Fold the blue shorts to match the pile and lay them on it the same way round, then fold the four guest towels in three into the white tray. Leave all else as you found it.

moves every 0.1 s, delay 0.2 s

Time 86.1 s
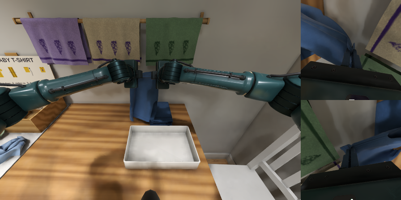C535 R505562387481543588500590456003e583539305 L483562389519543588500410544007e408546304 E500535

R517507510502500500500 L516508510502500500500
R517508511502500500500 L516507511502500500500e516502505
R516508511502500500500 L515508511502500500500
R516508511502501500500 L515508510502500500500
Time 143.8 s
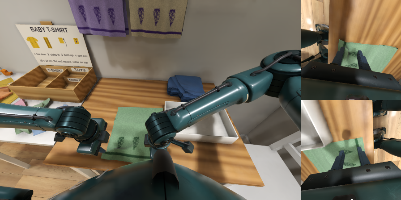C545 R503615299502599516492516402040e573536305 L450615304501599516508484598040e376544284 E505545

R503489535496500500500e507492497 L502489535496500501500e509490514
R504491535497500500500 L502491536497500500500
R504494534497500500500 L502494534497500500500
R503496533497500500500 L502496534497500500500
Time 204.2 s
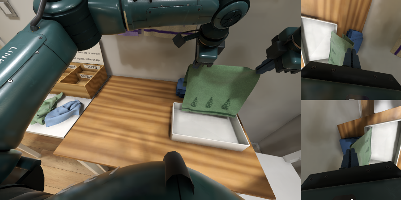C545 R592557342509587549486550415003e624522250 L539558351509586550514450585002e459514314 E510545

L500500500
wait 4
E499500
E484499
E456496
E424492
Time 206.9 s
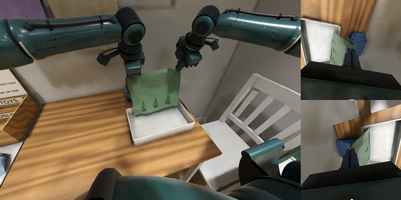C542 R527565371486589543528545416003e599524308 L476566354486589543472455585002e421519287 E482542

R507519479494500498500 L507519479494500498500
R507522478493500498500 L507521478493500498500
R508524477493500498500 L507524477493500498500
R508526477493500498500 L507526476493500498500e496509501
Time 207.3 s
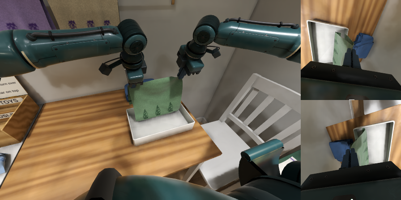C542 R530573364488592536529538412003e602527306 L478573347488592536471462588002e420523288 E482542

R508525477493500498500 L507526476493500498500
R508524477493500497500 L507524477493500498500
R507523478494500497500 L507522479493500498500
R507521480494500498500 L507521480494500498500
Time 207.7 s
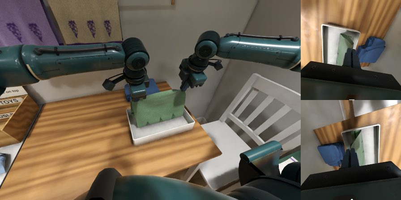C542 R533583354491596527530529409003e605530304 L481584337491596527470471591002e418528289 E482542

R507519481494500498500 L507520480495500498500
R506518481495500498500 L506519481495500498500
R506518481495500498500 L505518482494500498500
R505516483495500499500 L505516484494500498500
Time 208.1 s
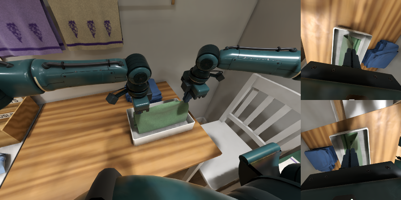C542 R536592345494598519531520407003e607533302 L484593328494598519469480593002e418533289 E482542

R504510490496501499500 L504510490
hold
hold
hold
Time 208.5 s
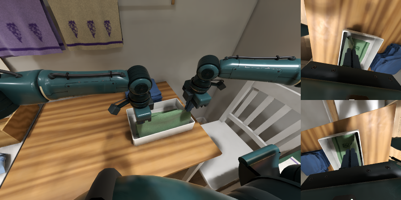C542 R538597340496599513531514406003e608535302 L486598323496599513469486594002e418536290 E482542

hold
hold
hold
hold
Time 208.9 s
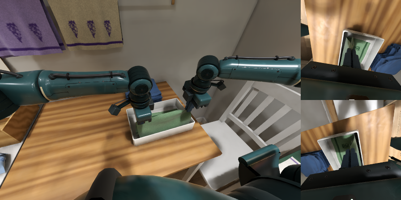C542 R538597340496599513531514406003e608535302 L486598323496599513469486594002e418536290 E482542

hold
hold
hold
hold
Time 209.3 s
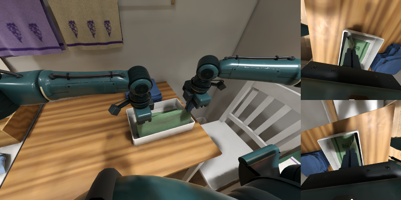C542 R538597340496599513531514406003e608535302 L486598323496599513469486594002e418536290 E482542

hold
hold
hold
R499502503 L499502503499500500500
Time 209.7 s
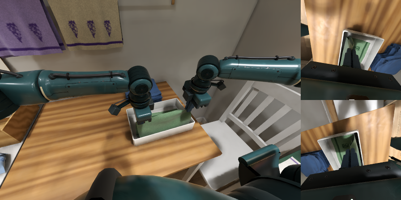C542 R538597340496599513531514406003e608535302 L486598323496599513469486594002e418536290 E482542

R498503506498500499500 L497503506498500500500
R497505509e491495509 L497505508497500499500
R496507511498500499500 L496507510497500499500
R496510513498500499500 L496510512498500499500
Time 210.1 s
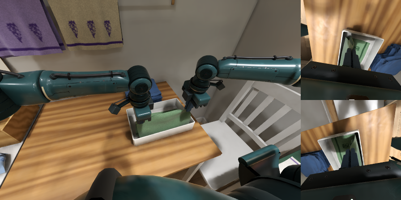C542 R537598341496599511531512406003e606534304 L485599325496599512469488594002e418537290 E482542

R496513514497499499500 L495512514498500499500
R495515516 L495515517498500499500e503508501
R494517518498500499500 L494518519498500500500e506508502
R494519520497501499500 L493519520498500500500
